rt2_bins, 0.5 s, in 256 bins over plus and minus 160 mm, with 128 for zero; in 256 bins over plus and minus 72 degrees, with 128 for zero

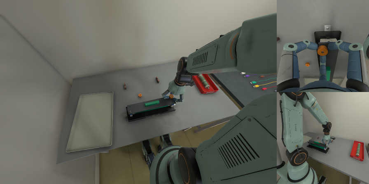R 295 -83 81, 0 1 -100, -85 53 0, 31, tips 0 -24 133, 21 12 133, -20 12 133. Base. Head -14 56. Camera 51 193 591, 54 -14 -83, -24 -97 0

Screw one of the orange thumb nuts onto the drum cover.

0 129 128 128 128 128 121 241 128 135 126 120 124 125 136 124 125 128 128 128 128 128
